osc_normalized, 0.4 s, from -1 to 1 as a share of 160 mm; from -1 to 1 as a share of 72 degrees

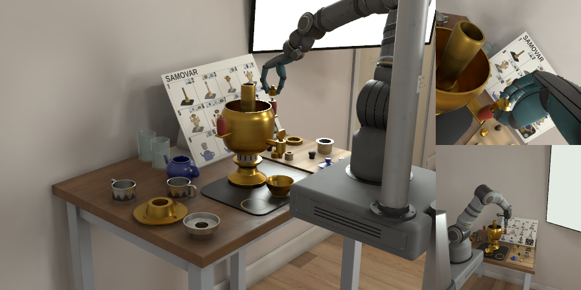R 492 -159 253, 0 0 -100, 98 18 0, 17, tips 14 25 104, 21 55 105, 5 54 105. Base. Camera -581 1220 730, 64 -68 -35, -73 -68 -1

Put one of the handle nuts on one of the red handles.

[0.004, 0.006, -0.076, 0.000, 0.000, 0.000, 0.94, 0.000, 0.000, 0.000, 0.000, 0.000, 0.000, 0.000, 0.000, 0.000, 0.000, 0.000, 0.000]
